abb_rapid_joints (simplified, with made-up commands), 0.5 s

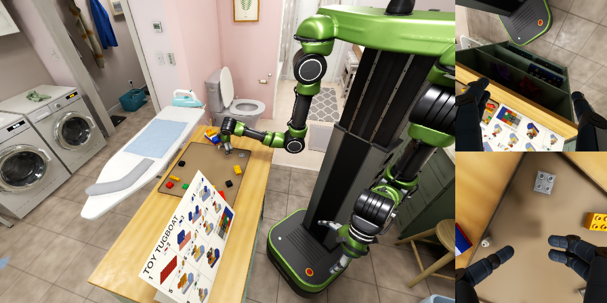R joints 43 -5 114 -34 -84 -126, 316 -529 64, 0 -3 -100, 18 98 -3, 48, tips 0 -33 130, 12 32 131, -12 32 131. L joints 6 -16 142 -9 -101 -128, 360 211 164, 4 -40 -92, 56 77 -31, 126, tips 0 75 145, 12 -74 147, -12 -74 147. Torso joints 700. Base. Camera 787 325 880, -37 -66 -65, -84 54 -6
T_ROB_R: MoveAbsJ [43.3,-5.5,113.6,-33.9,-83.6,-126.1], v10, fine, tool0;
T_ROB_R: g_MoveTo 48.1;
T_ROB_R: Set_thumb [0.0,-33.2,130.3];
T_ROB_R: Set_index [11.5,32.0,131.1];
T_ROB_R: Set_middle [-11.5,31.9,131.1];
T_ROB_L: MoveAbsJ [6.2,-16.2,141.9,-8.6,-101.1,-128.3], v10, fine, tool0;
T_ROB_L: g_MoveTo 126.1;
T_ROB_L: Set_thumb [0.0,75.2,145.4];
T_ROB_L: Set_index [11.5,-74.1,146.5];
T_ROB_L: Set_middle [-11.5,-74.1,146.5];
Set_torso [700.1];
Set_base [0.0,0.0,0.0];

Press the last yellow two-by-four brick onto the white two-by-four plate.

T_ROB_R: MoveAbsJ [21.1,-12.9,119.4,-41.6,-101.2,-102.2], v300, fine, tool0;
T_ROB_R: Set_thumb [0.0,-33.7,130.6];
T_ROB_R: Set_index [11.5,31.6,131.2];
T_ROB_R: Set_middle [-11.5,32.0,131.1];
